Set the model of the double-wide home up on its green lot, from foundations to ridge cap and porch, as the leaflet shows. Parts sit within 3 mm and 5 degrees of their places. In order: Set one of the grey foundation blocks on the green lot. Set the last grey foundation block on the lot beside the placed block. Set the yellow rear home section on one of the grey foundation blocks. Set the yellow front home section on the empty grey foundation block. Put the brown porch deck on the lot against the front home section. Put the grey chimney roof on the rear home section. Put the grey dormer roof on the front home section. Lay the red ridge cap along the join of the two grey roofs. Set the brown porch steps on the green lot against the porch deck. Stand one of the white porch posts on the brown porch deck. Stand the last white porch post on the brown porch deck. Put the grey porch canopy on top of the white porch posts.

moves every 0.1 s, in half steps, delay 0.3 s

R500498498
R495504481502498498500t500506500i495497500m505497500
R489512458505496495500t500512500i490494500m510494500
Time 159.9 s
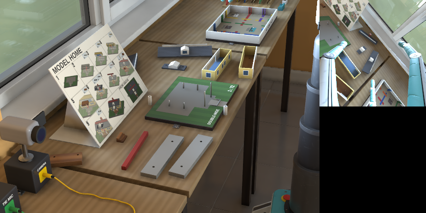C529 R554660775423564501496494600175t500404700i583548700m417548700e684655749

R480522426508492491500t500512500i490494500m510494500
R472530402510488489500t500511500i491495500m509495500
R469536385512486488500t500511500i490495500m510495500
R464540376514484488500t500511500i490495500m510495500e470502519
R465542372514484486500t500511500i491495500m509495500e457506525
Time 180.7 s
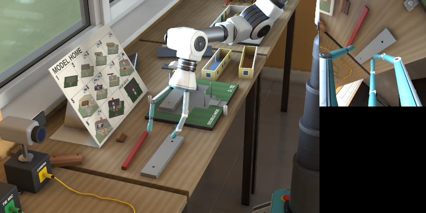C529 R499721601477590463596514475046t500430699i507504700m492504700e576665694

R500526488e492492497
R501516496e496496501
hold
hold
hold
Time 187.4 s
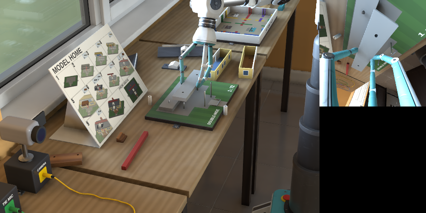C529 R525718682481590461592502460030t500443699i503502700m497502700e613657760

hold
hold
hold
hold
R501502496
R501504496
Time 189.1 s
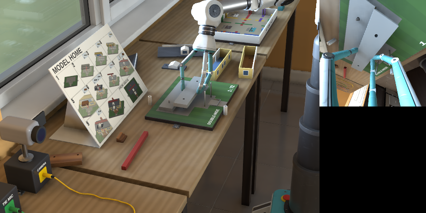C529 R525725683482590460592501461030t500443699i503502700m497502700e614658759

R502510498
R502510498
R503510496
R501512496
R502498498
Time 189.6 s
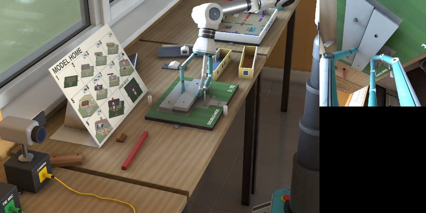C529 R525728683482590460592501461030t500443699i503502700m497502700e614659758

R500496498
R500496498
hold
hold
hold
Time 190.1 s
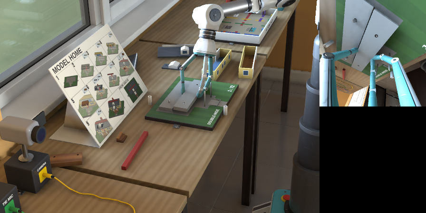C529 R525728683481590460592501461030t500443699i503502700m497502700e615659758

R503490496
R502482498500500498500
R500474498
R500472498
R500474498
R502474498
R500480498
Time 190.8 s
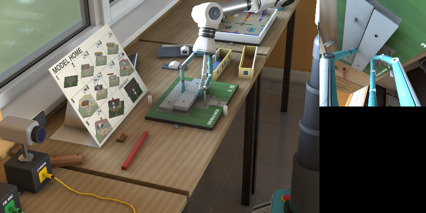C529 R525726683482590460592500461030t500443699i503502700m497502700e614658758

hold
hold
hold
hold
R502500498
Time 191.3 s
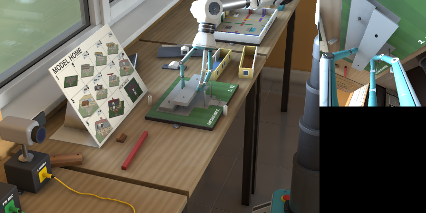C529 R525722683483590460592500461030t500443699i503502700m497502700e613658759

R503504496500500502500
R503508496499502504500
R503510496
R502510498
R502510498
R502512498
R501512496
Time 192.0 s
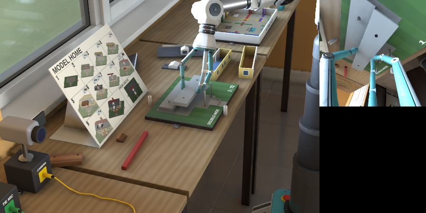C529 R525724683481589460592501460030t500443699i503502700m497502700e614658759

R501512496
R500510498
R500510498
R502512498
R502512498
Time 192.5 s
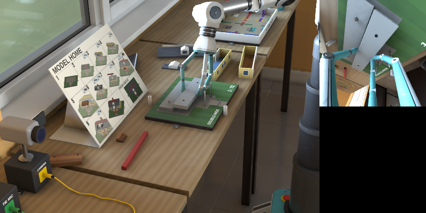C529 R525727683481589459592501460030t500443699i503502700m497502700e615659758

R502512498
R502498498
hold
R500496498
hold
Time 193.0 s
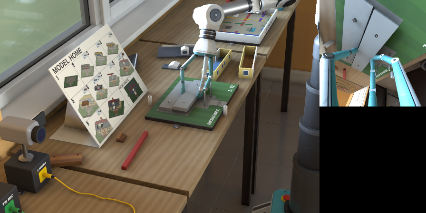C529 R525729683480589460592502460030t500443699i503502700m497502700e615659758

hold
hold
Rt500503500i480489489m520489489
Rt500484499i506504499m494504499
Rt500481498
Rt500481498i505504500
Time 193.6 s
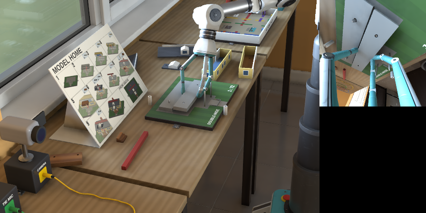C529 R525728683481589460592502460031t500442699i503501700m496502700e615659758

Rt500499501
Rt500509502
Rt500512502
hold
hold
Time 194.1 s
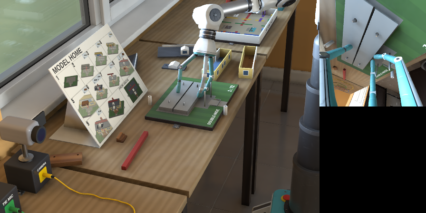C529 R525728683481589460592502460050t500428699i509505699m491506699e615659758

Rt500501500
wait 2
R504474501502500500500t500506500i508504500m493504500
R507450507504500501500t500511500
R517434533510500504500t500512500
R530436560515502505500t500512500
R546452587521504508500t500512500
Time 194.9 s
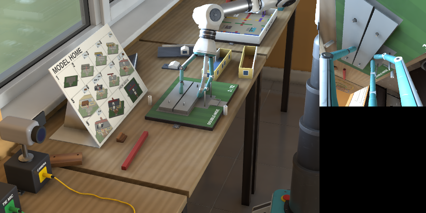C529 R525727683481590460592502460048t500438699i513507699m487508699e615658759

R554468602525506510500t500512500
R559482609525504508500t500512500
R558488613523504508500t500512500
R558492615518502503500t500512500
R557494617512502500500t500512500
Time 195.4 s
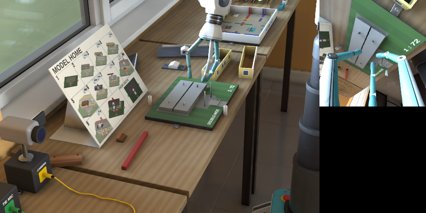C529 R532717699475593472590511458040t500458699i517509699m484510699e625648770

R555494619507500495500t500512500
R555492619501500492500t500502499i495498499m504497499
R553494618496498487500t500509497i485492495m515491495
R551494620490498486500t500503500i501501500m499500500
R546498611489498484500t500509499i494497498m506497498
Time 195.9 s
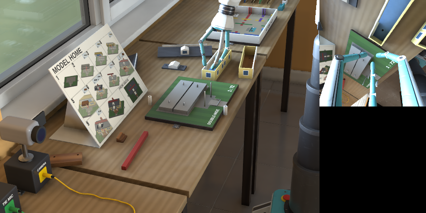C529 R543716723474595481590516459027t500478699i517509699m484510699e640633781

R542500602488498486500t500499502i509505503m491506503
R535506583490498486500
R528514565491498490500m493504502
R520520540495498493500
R513522520
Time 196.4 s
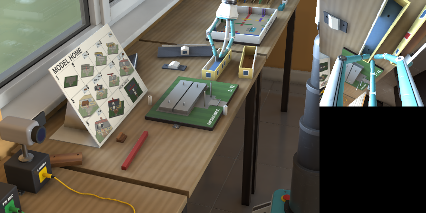C529 R553716746484595475591505459017t500483699i512507698m488507698e648621785

R505516505
hold
hold
hold
R503498496
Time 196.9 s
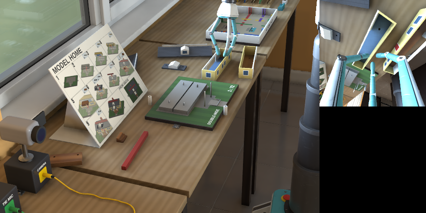C529 R556720753488595472592500460025t500481700i516509699m484510699e648621785

hold
R503500496
R501504496
R499508496
R499512496
R499512496
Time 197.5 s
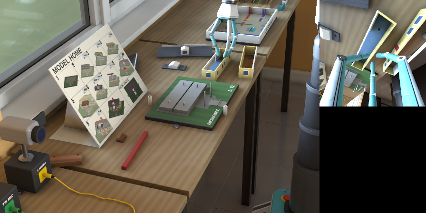C529 R556720753488595472592500460025t500481700i516509699m484510699e648621785

R501512496
R501512496
R501512496
R501512496
R500512498
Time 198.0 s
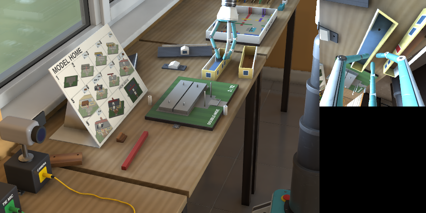C529 R556723753488595472592500460025t500481700i516509699m484510699e648623784

R502512498
R502512498
R502510498
R500510498
R501508496
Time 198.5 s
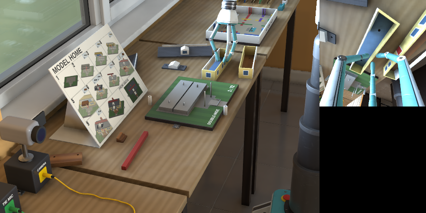C529 R556726753488595472592500460025t500481700i516509699m484510699e648625783

R501504496
hold
hold
hold
hold
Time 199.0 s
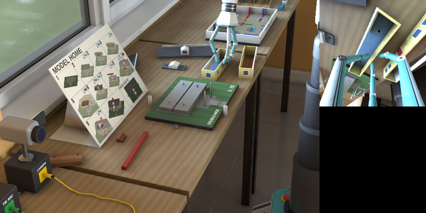C529 R556728753488595472592500460025t500481700i516509699m484510699e647626783

hold
R501496496
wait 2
Rt500505500i496498500m504498500
hold
Rt500505500i496498500m504498500
Rt500505500i496498500m504497500
Rt500505500i496497500m504497500
Rt500505500i496497500m504497500
Rt500505500i496497500m504497500
Rt500501500i496497500m504497500
